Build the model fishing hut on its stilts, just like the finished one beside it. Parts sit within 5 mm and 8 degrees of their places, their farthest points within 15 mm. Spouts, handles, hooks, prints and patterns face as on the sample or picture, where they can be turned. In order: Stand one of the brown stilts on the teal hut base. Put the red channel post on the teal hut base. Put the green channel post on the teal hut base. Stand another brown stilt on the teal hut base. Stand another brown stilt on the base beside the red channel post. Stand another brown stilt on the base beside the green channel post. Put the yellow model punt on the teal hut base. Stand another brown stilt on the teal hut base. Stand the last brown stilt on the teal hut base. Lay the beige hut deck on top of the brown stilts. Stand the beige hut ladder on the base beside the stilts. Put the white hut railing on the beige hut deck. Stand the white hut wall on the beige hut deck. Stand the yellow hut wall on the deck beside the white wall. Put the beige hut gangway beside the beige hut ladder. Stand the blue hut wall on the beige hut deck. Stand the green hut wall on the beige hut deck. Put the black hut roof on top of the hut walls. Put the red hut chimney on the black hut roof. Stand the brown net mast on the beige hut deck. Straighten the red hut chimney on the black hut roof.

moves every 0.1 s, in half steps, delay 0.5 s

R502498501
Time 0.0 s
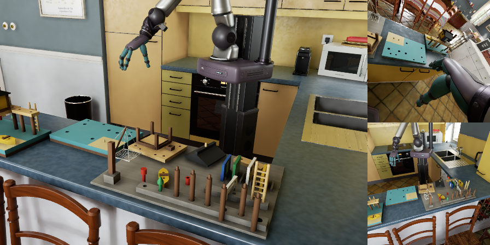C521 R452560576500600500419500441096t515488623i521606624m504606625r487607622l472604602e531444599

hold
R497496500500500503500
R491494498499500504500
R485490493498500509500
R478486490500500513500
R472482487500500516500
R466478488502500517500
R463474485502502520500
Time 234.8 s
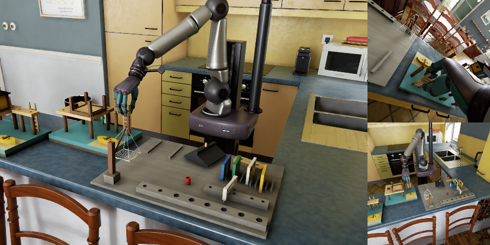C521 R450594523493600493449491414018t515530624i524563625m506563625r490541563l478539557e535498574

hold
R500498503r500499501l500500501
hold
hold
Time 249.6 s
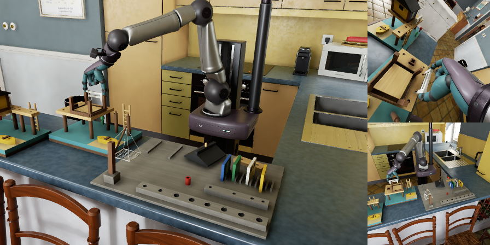C521 R417579534500600500410500543051t515503625i515593626m506545564r490542557l478541552e519502563

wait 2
R500500500502500501500
R500504497503500500500
R500510497
R498512499
R500514500
R502512501
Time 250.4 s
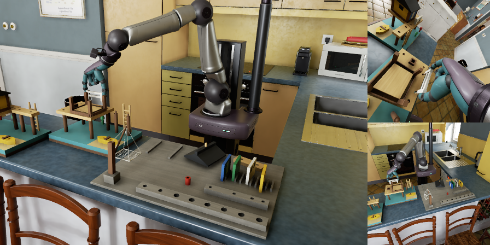C521 R417579534500600500410500543051t515503624i515593626m506545564r490542557l478541552e519502563

R503514503
R500512503
R500512503
R502512501
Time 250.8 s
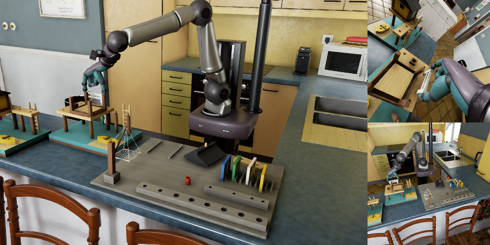C521 R416581533500600501410500543051t515503624i515593626m506545564r490542557l478541552e518502562

R502512501
hold
hold
hold
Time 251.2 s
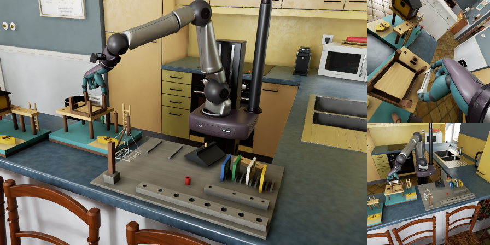C521 R416583533500600501410500543051t515503624i515593626m506545564r490542557l478541552e517503562

R502500501
R502498501t501506500i500494500
Rt500502500i500498500
R502498501t500499500i500501500
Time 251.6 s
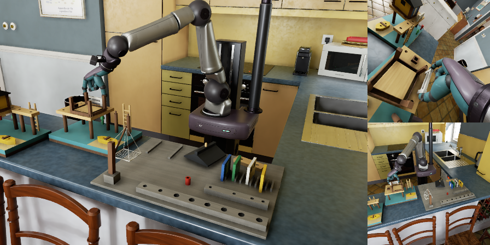C521 R416585533500600501410500543051t515503624i515593626m506545564r490542557l478541552e517503562

Rt500497500i500503500
Rt500495500i500505500
hold
Rt500496500i500501500m500499504r500500502l500500502
Rm500499507l500500503
Rm500499507r500499506l501498505
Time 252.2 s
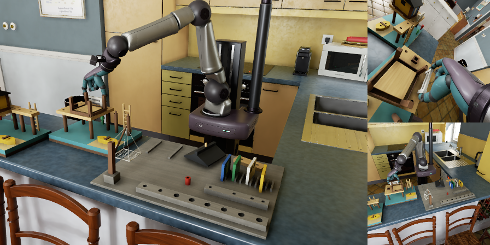C521 R416584533500600501410500543053t515501624i515595625m506545564r490542557l478541552e517503562

Rm500500505l500499503
R502494501m500500503r500500503
R502488501m500500502r500500502l500500502
R503478503r500500502
R504468501
